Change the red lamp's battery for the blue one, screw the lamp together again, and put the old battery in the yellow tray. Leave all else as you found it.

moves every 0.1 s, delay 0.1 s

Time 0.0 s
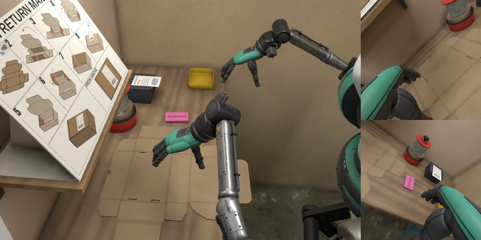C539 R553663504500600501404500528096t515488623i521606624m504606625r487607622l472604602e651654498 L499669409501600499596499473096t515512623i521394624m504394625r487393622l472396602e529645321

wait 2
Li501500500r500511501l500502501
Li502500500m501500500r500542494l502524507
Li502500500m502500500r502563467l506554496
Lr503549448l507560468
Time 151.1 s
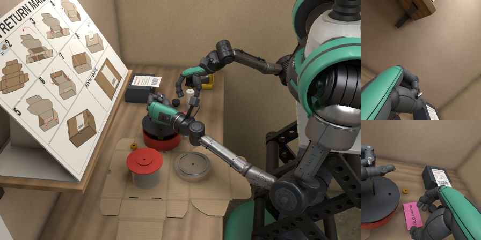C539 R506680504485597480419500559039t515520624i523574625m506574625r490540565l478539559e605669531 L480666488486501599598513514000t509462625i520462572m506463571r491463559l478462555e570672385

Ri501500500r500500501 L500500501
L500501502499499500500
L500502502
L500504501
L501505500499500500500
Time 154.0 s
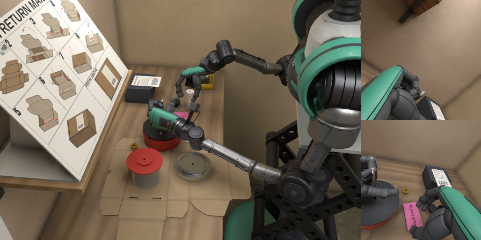C539 R506680505485597480419500559038t515520624i524573625m507574625r490540566l479539560e605669531 L480673489485502599598514515031t513508623i520461572m506463572r491463559l478462555e578674395

Lm500501500
Lm499502500
L497499498m499503500
L495498495m498504500
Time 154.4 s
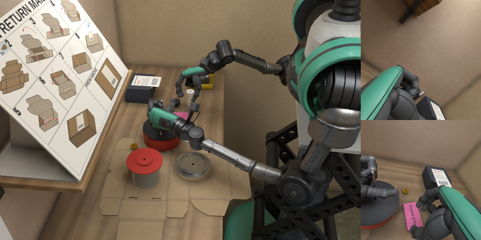C539 R506680505485597480419500559038t515520624i524573625m507574625r490540566l479539560e605669531 L480672489485502599598514515032t513509623i520461572m506463572r491463559l478462555e578674395

L495496489
L498494482t501497501m500501500e497498480
L502494475t501495501m501498500e501498474
L505494471t501494501e505497472
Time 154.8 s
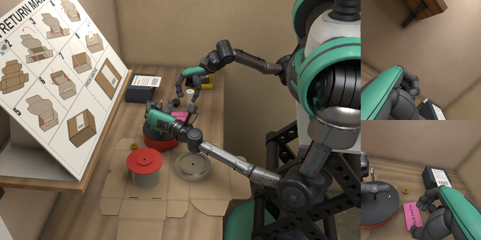C539 R506680505485597480419500559038t515520624i524573625m507574625r490540566l479539560e605669531 L478671483485503599598514515028t513507623i520461572m505467572r491463559l478462555e576673390

L508494470t501497500e509497473
L508494472t500503500e511497477
L506497483t500503500e508498487
L502498494t500499500e504499496
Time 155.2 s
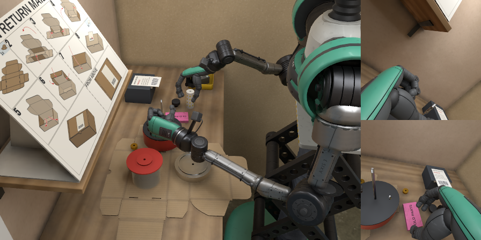C539 R506680504485597480419500559038t515520624i524573625m507574625r490540566l479539560e605669531 L481669471485503599598513515027t514505624i520461572m505465572r491463559l478462555e579672378

Le501500501
Lt500498500e501501502
Lt500503500e501501501
Lt500502500e500500500
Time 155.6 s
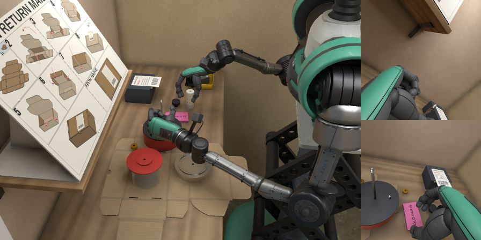C539 R506680505485597480419500559038t515520624i524573625m507574625r490540566l479539560e605669531 L481669471485502599598513515025t514503624i520461572m505465572r491463559l478462555e579672377

Lt500499500e500500500
Lt500496500e500500500
Lt500498500e500500500
Lt500502500
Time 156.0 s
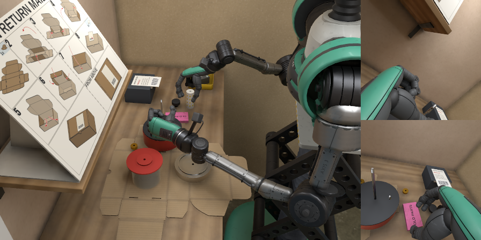C539 R506680505485597480419500559038t515520624i524573625m507574625r490540566l479539560e605669531 L481669471485502599598514515025t514502624i520461572m505465572r491463559l478462555e579672377

Lt500504500i500502513m500500505
Lt500505500i501491540m500496522r500500501
Lt501506499i503458551m500472544r500499503l500500501
Lt501506499i504435534m500441545r500498506l501500502
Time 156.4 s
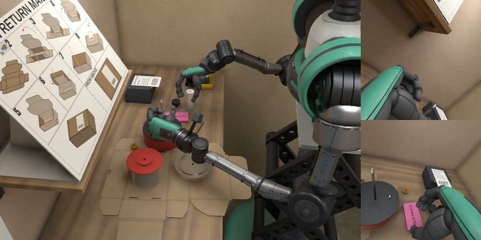C539 R506680505485597480419500559038t515520624i524573625m507574625r490540566l479539560e605669531 L481669471485502599598514515031t514507624i520459603m505463589r491463559l478462555e579672377

Li503445509m501442527l501499504
Lm501461506
Lm501481499
Lr500499501l500499501
